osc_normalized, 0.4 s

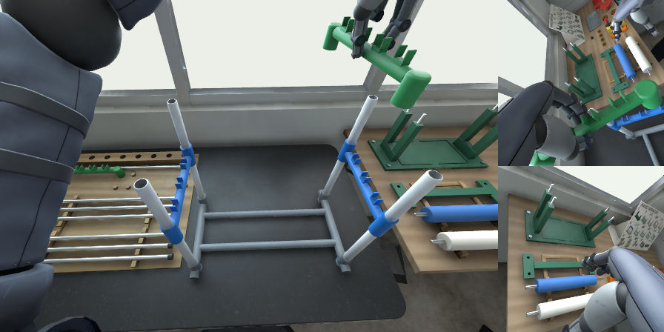R 381 -440 343, 0 0 -100, 88 -48 0, 96, tips 15 -12 123, 21 106 124, 4 106 125, -13 107 122, -28 104 102. L 488 -139 492, 0 1 -100, -35 94 0, 14, tips 15 -33 125, 24 -61 126, 6 -62 125, -10 -42 56, -22 -41 52. Base. Head 6 49. Camera 128 8 611, 66 6 -75, 10 -100 0

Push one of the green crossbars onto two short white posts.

[0.000, 0.000, 0.000, 0.000, 0.000, 0.000, -1.00, 0.000, 0.000, 0.000, 0.000, 0.000, 0.000, 0.000, 0.000, 0.000, 0.000, 0.000, 0.000, 0.000, 0.000, 0.000, -0.295, -0.414, -0.137, 0.004, -0.001, -0.253, 0.99, 0.000, 0.000, 0.000, 0.000, 0.000, 0.000, 0.000, 0.000, 0.000, 0.000, 0.000, 0.000, 0.000, 0.000, 0.000, 0.000, 0.000, 0.000, 0.000, 0.000]
